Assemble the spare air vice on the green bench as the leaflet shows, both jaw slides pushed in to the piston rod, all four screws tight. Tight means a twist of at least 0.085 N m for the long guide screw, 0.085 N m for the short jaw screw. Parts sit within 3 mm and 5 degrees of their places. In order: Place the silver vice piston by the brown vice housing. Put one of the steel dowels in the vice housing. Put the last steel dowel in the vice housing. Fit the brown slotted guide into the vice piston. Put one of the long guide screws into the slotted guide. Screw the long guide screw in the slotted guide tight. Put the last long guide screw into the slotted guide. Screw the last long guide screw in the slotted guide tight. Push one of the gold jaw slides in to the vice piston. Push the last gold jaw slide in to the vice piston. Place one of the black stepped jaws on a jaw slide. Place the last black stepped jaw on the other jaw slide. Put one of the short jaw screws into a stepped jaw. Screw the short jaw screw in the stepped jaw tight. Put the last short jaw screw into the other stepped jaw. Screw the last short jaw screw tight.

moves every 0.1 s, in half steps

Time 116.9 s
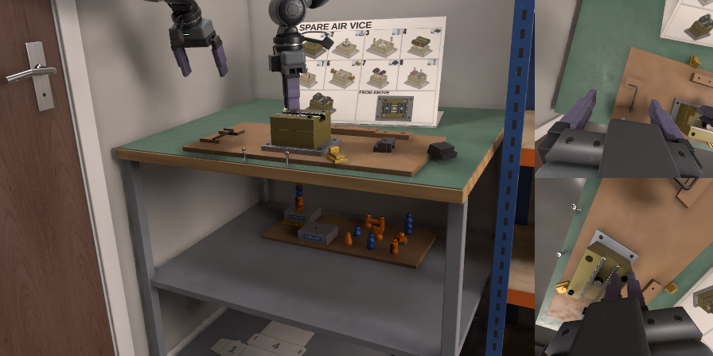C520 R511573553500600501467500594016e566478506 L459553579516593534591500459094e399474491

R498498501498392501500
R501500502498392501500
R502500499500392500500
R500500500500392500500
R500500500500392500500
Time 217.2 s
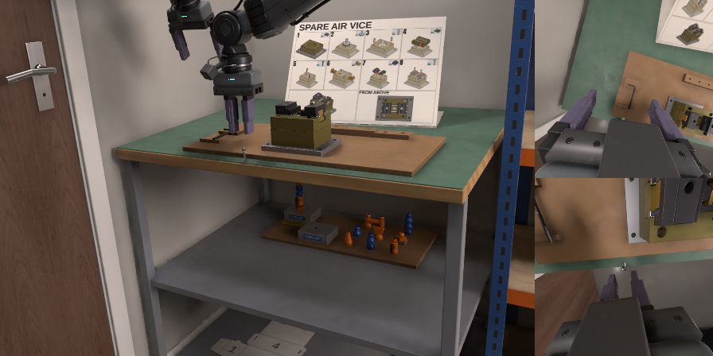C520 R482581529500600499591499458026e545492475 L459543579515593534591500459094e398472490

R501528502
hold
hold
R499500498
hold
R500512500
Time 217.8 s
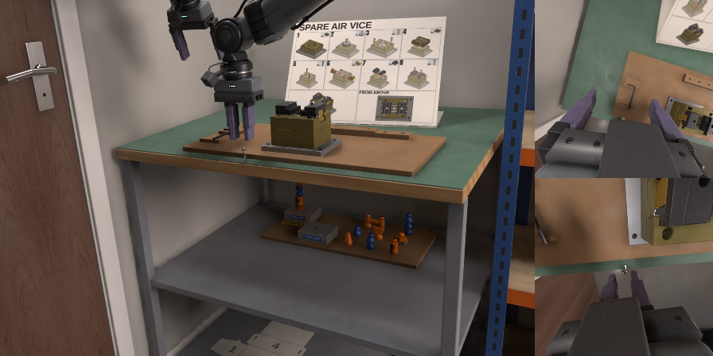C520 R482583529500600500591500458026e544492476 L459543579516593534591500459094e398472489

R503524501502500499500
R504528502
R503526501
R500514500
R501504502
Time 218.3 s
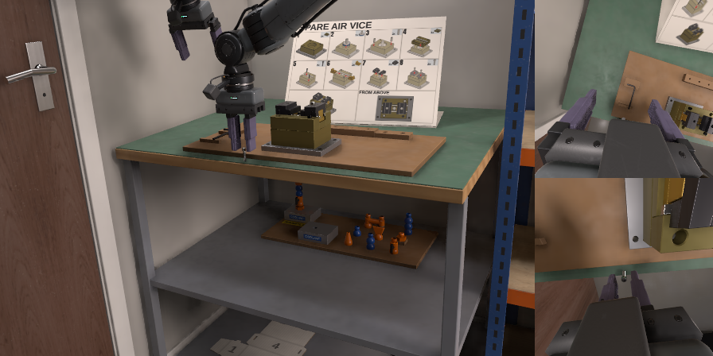C520 R482589529500600500591500458026e543491478 L459543579516593534591500459094e398472489

R501500502
hold
R500500500500500500474
hold
hold
hold
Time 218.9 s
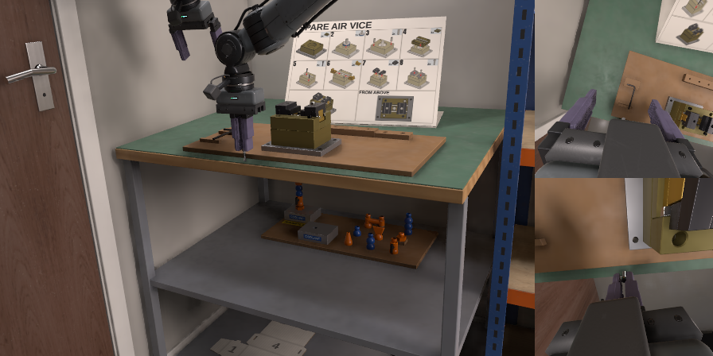C520 R483589529500600500591500458009e543491478 L459543579516593534591500459094e398472489

hold
hold
R500496500
R500476500
R499454498
R499434498
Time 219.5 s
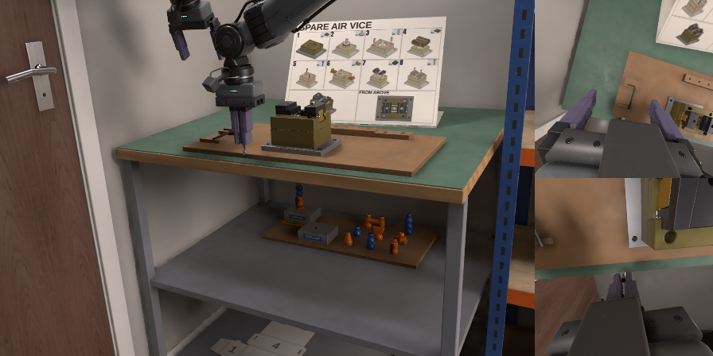C520 R483584530500600500591500458009e545491476 L459543579516593534591500459094e398472489

R499424498
R498420501500494500500
R500420500500484500500
R500432500500456500500
R500450500497428499500
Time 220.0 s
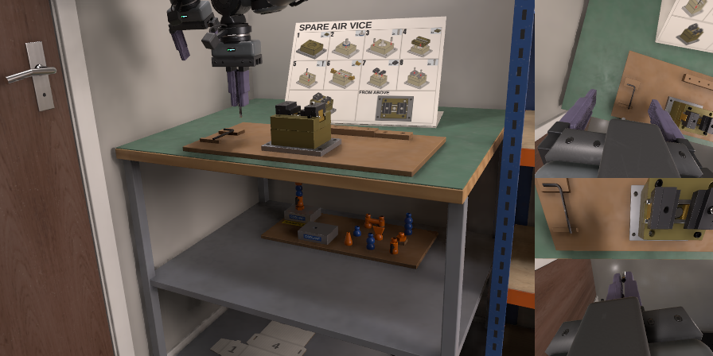C520 R483563529499600501596501473009e546492468 L459543579516593534591500459094e398472489

R500470500499412498500
R500486500500406500500
R500494500500404500500e489498525
R498498501497402499500
R498500501499402498500
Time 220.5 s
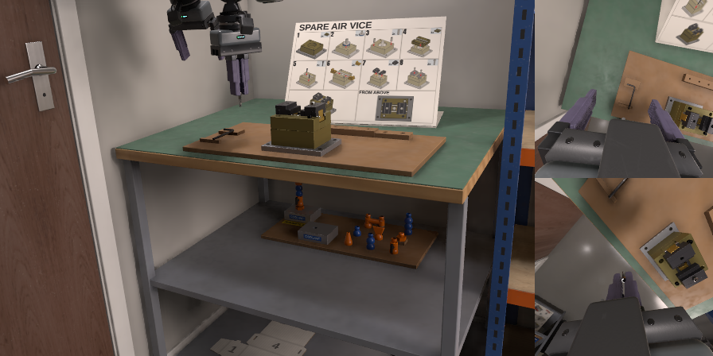C520 R483558530500600500582500558009e543492472 L459543579516593534591500459094e398472489

R499500498500402500500
R504502500498402501500
R505500504498402501500
R506498506500402500500
R511500507499402498500
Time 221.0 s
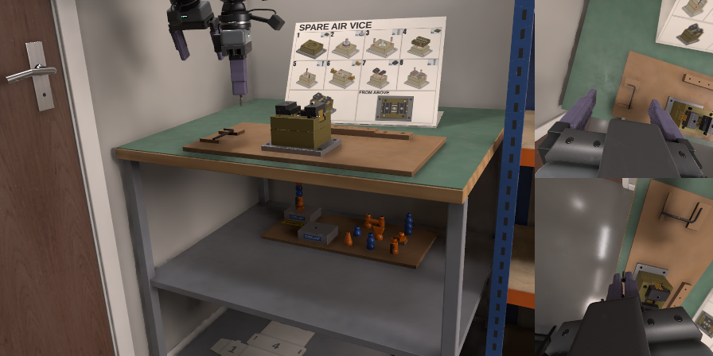C520 R483558530500600500501500600009e544490483 L459543579515593534591500459094e398472489

R517500509499402498500
R519498512500402500500
R524498514498402501500
R525498515498402501500
R524498518500402500500e549454580
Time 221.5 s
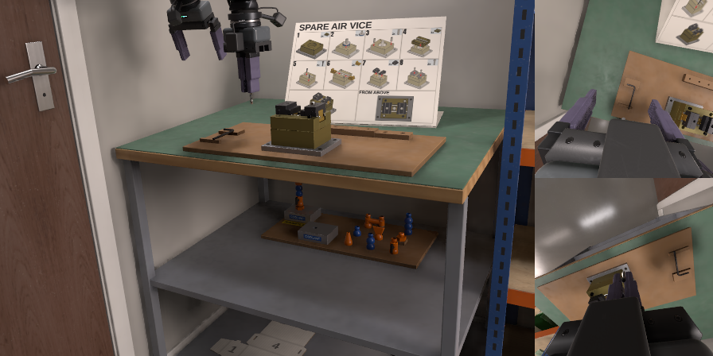C520 R488558533500600500426500567009e554485499 L459543579516593534591500459094e398472489

R526498517500402500500e554432605
R531496517500402500500e546434587
R530496515498402501500
R525498515498400501500
R526498517498402501500
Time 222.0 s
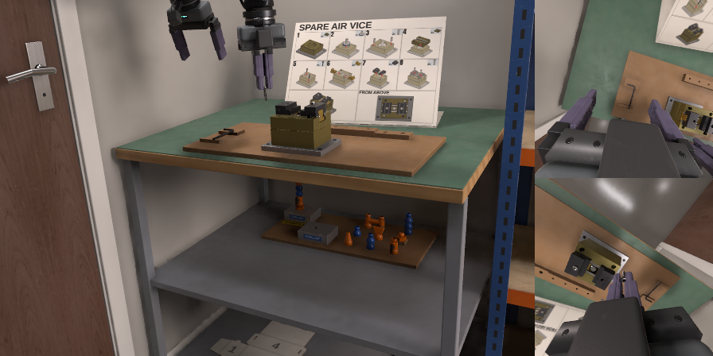C520 R497557538501600500405501470009e565470519 L459543579516593534591500459094e398472489

R526496517500402500500
R528496516500402500500
R525498515500402500500
R524498518498404501500
R522500515498412501500
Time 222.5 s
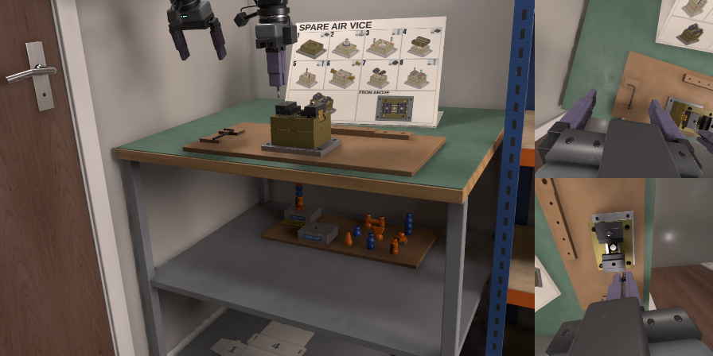C520 R504557542501600500467500406009e570458528 L459543579516593534591500459094e398472489

R521504513500420500500
R518510510500436500500
R514514508500454500500
R507510505500474500500
R503504501
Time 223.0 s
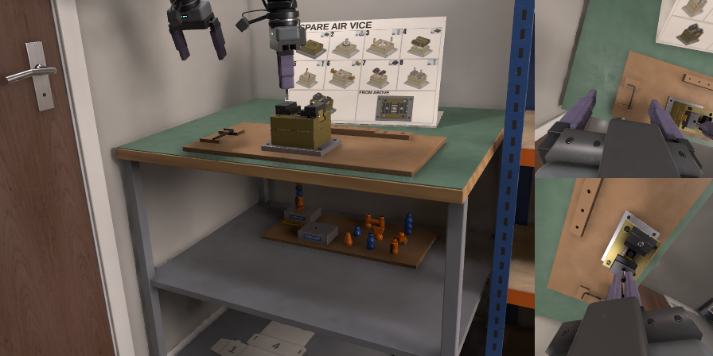C520 R508559545500600500519500402009e571452532 L459543579516593534591500459094e398472489

hold
R500500500
hold
R500504500
R502510499
R502512499
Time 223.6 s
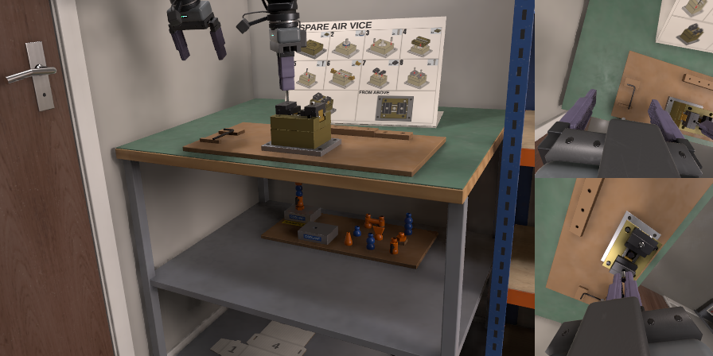C520 R508560545500600500519500402009e571453532 L459543579516593534591500459094e398472489

R500510500
R498510501
R500510500
R500510500
R500512500
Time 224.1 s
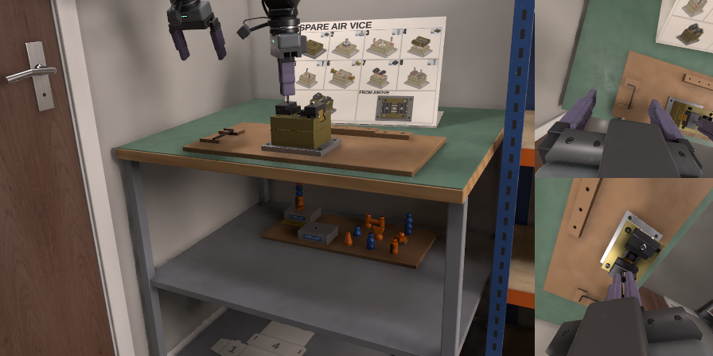C520 R508563545501600500519500402009e570454531 L459543579516593534591500459094e398472489

R500512500
R500510500
R500510500
R500510500
R500508500
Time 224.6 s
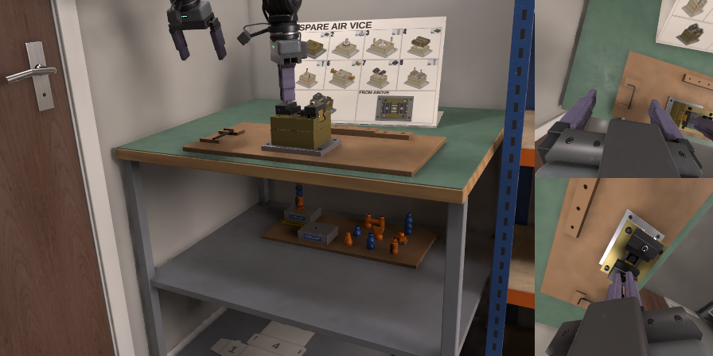C520 R508566545500600500519500402009e569455531 L459543579516593534591500459094e398472489

hold
hold
R499502498500546500500
R499502498500592500500
R499502498501608502500
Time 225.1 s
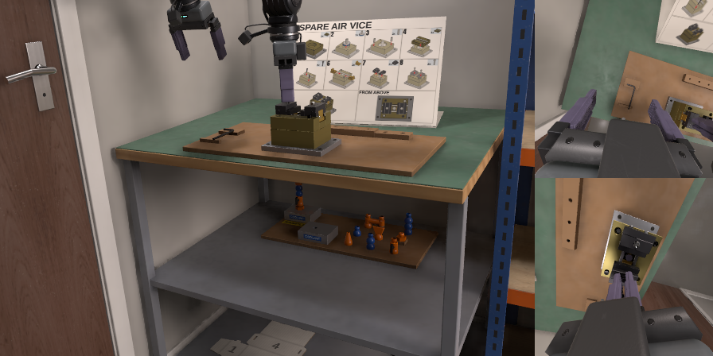C520 R508566545501600500486500401009e570459527 L459543579516593534591500459094e398472489

R500502500501608502500
R500502500500608500500
R499502498500610500500e501544451
R499502498500612500500
R501502497500610500500
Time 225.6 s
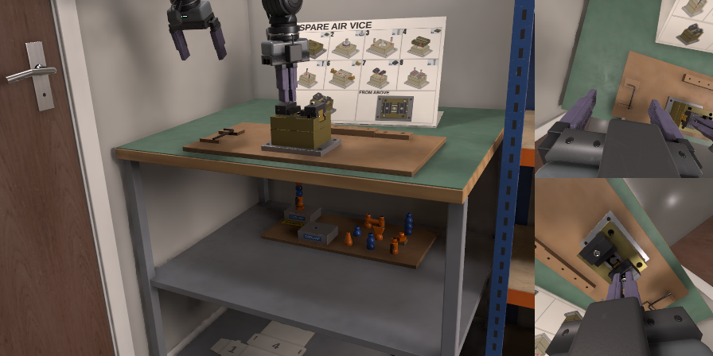C520 R508566545500600500408500462009e571470515 L459543579516593534591500459094e398472489

R501502497500610500500
R501502497500610500500
R501502497500608500500
R499502498500608500500
R499502498499610498500
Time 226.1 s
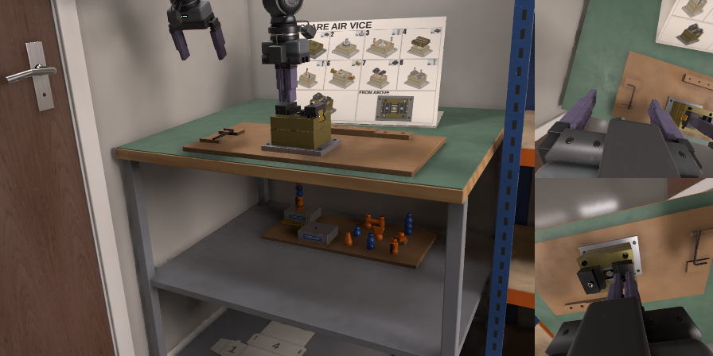C520 R508566545500600500414500551009e569479503 L459543579516593534591500459094e398472489

R499500498498610501500
R499500498500608500500
R501500497500608500500
R499500498500610500500
R499500498500610500500
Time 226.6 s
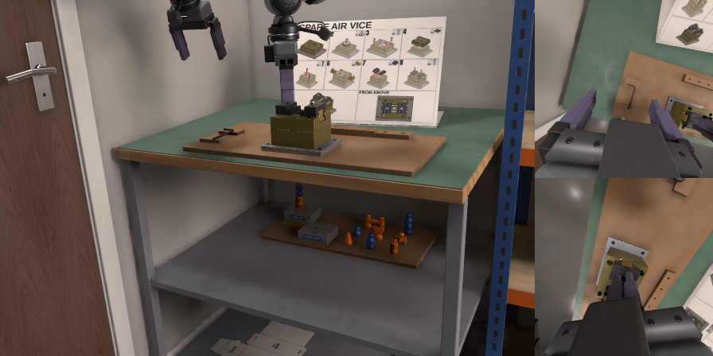C520 R508566545500600500511500599008e561487489 L459543579516593534591500459094e398472489

R499500498500608500500
R499500498498608501500
R499500498498610501500
R497500499500610500500
R497500499500610500500
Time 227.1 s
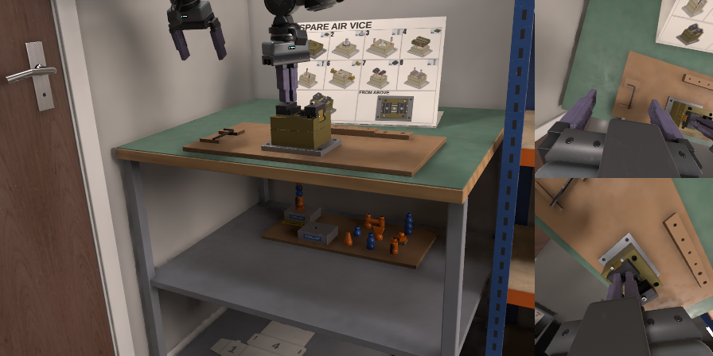C520 R509566545500600500591500541008e552491474 L459543579516593534591500459094e398472489

R497500499500610500500
R499500498500610500500
R499500498500608500500
R497500499500608500500
R497500499500610500500
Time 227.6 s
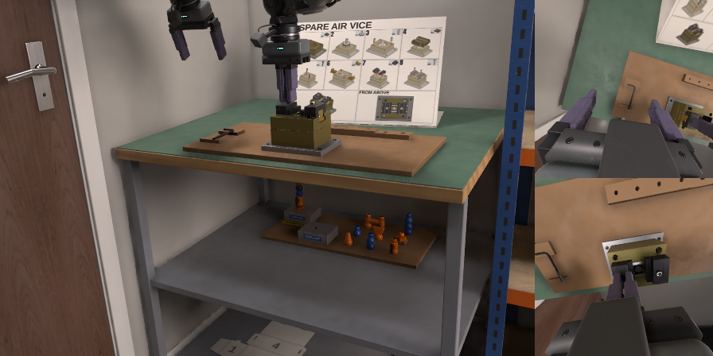C520 R509567545500600500582500442008e546492466 L459543579516593534591500459094e398472489

R497500499500608500500
R497500499500608500500
R499500498500610500500
R499500498500610500500
R497500499500608500500e483500498
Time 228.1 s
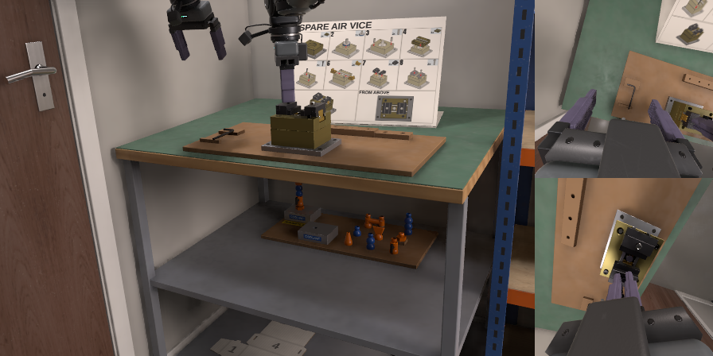C520 R509567545500600500492500400008e541492463 L459543579516593534591500459094e398472490

R497500499500600500500
R499500498500562500500
R499500498500524500500
hold
hold
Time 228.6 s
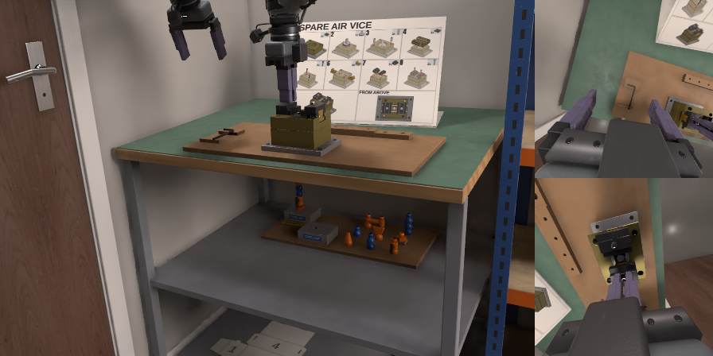C520 R509567545500600500445500416008e539492463 L459543580516593534591500459094e398472490

R497500499500498500510
R497500499500498500508
hold
hold
R501498502500492500500
R501498502500454500500
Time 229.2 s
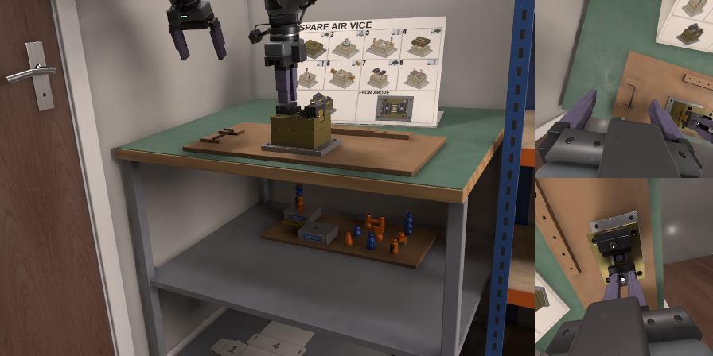C520 R508567544500600500448500415016e539492463 L459543579516593534591500459094e398472489

R501500502500412500500
R501500502500394500500
R500500500498390501500
R500500500498392501500
R500500500500392500500
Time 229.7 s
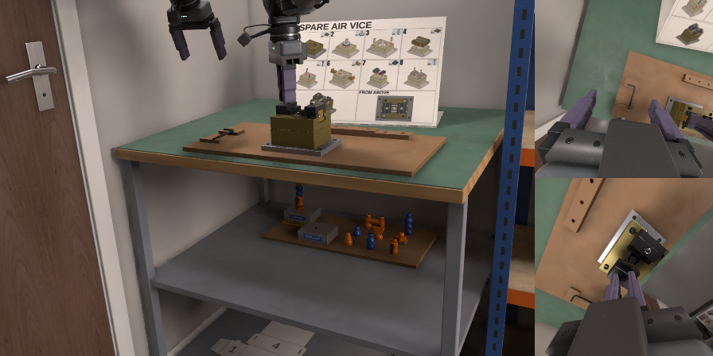C520 R508567545500600500539500408016e544492464 L459543579516593534591500459094e398472489

R500500500500392500500
R500500500498392501500
R500500500498392501500e513500522
R500500500498392501500
R500500500498392501500
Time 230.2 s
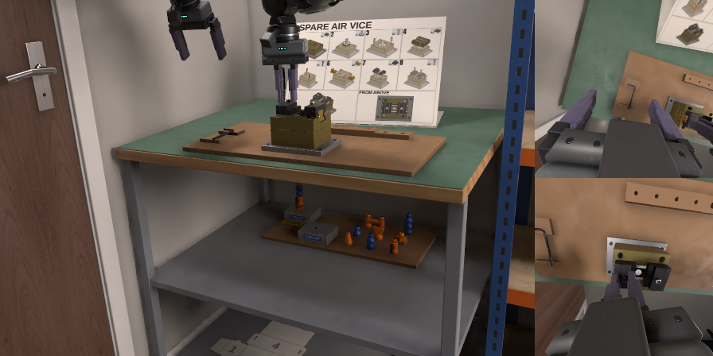C520 R509567544501600500599499487016e549492469 L459543579516593534591500459094e398472489

R498500501499394503500
R498500501499394503500e523494542
R502500499500392500500
R503500501500392500500
R500500500497392499500
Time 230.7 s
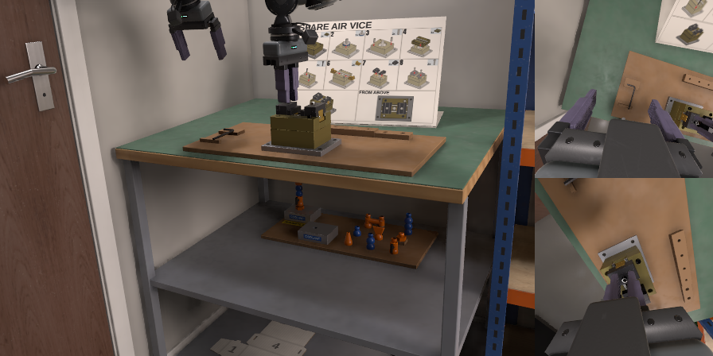C520 R509567545500600501570499571016e556490480 L459543579516593534591500459094e398472489

R500500500497392499500
R498500501498392501500
R500500500498392501500
R500500500500392500500
R501500502500392500500
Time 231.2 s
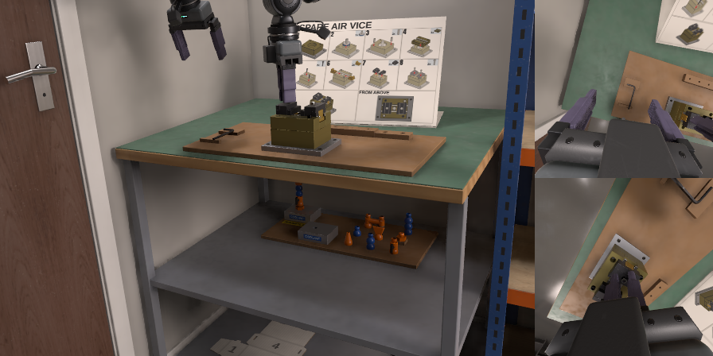C520 R508567545501600500464500593016e565484495 L459543579516593534591500459094e398472489

R502500499498392501500
R500500500498392501500
R500500500498392501500
R500498500500392500500
R498498501501392502500
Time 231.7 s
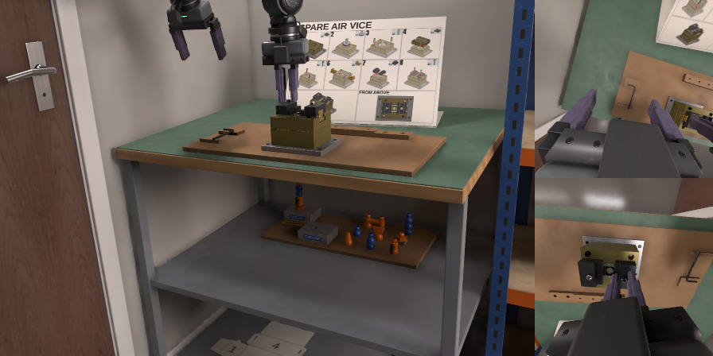C520 R509567544501600500404501527016e570475509 L459543579516593534591500459094e398472489

R498500501498392501500
R501500502498392501500
R500500500498392501500
R500500500500392500500
R498500501500390500500
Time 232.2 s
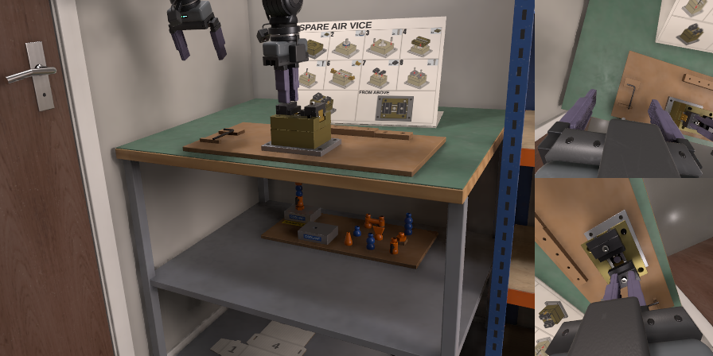C520 R508567544501600500435501424016e571465521 L459543579516593534591500459094e398472489

R500498500498392501500
R500498500498392501500
R500500500500400500500
R500500500500436500500
hold
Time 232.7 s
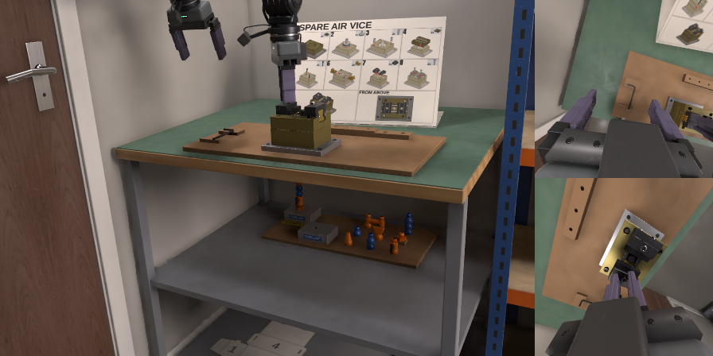C520 R508567545501600500519500402016e568455531 L459543579515593534591500459094e398472489

hold
hold
R500500500500500500484
hold
hold
hold
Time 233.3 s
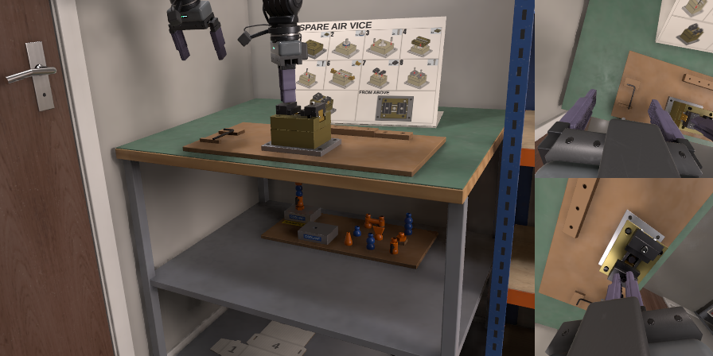C520 R509567544500600500520500402009e569455531 L459543579516593534591500459094e398472489

hold
hold
R500500500500508500500
R498500501500546500500
R498500501500588500500
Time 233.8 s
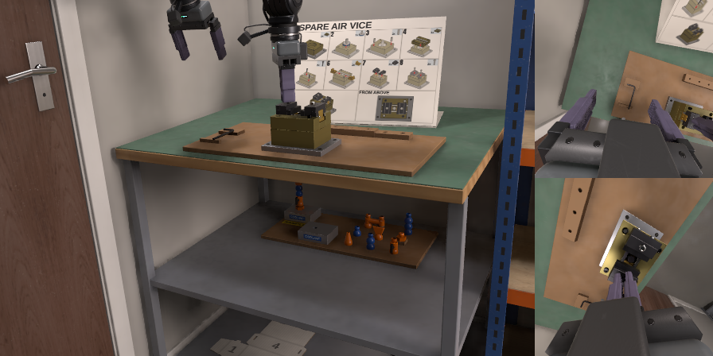C520 R508567545501600500505500400008e569457530 L459543579516593534591500459094e398472489

R500500500500606500500e516544456
R500500500501608502500
R500500500502608499500
R499500498500608500500
R499500498500608500500
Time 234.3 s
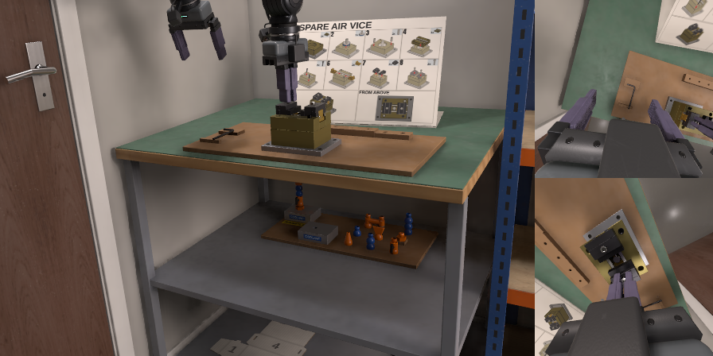C520 R508567545500600500417500444008e572468518 L459543579516593534591500459094e398472489

R500500500500608500500
R499500498500610500500
R499500498500610500500
R499500498500608500500
R497500499500608500500
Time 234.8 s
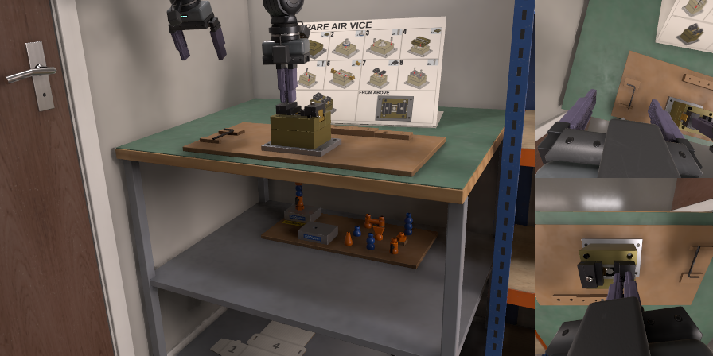C520 R509567545500600500406500534008e570477506 L459543579516593534591500459094e398472489

R497500499500608500500
R497500499500608500500e473532446
R499500498500608500500
R499500498500608500500
R500502500500608500500
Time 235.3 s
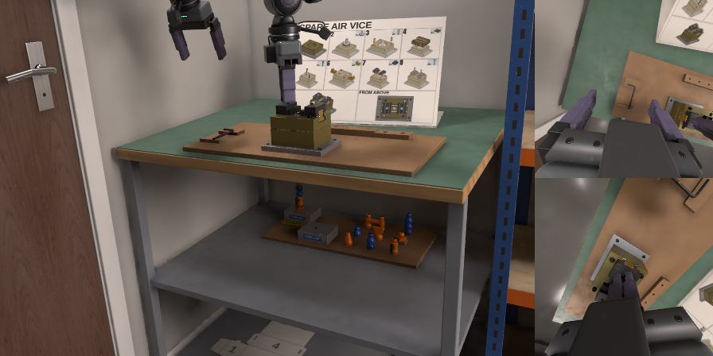C520 R509567545500600500480500598008e563485492 L459543579516593534591500459094e398472489

R497500499500608500500
R497500499500608500500
R497502499500608500500
R497502499500608500500
R497500499500610500500
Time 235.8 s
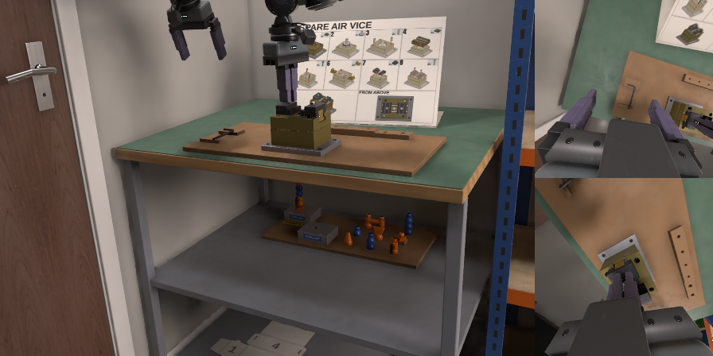C520 R509567545500600500581500559008e553490477 L459543579516593534591500459094e398472489

R497502499500608500500
R497502499500608500500
R497502499500608500500
R497502499500608500500
R497502499500608500500
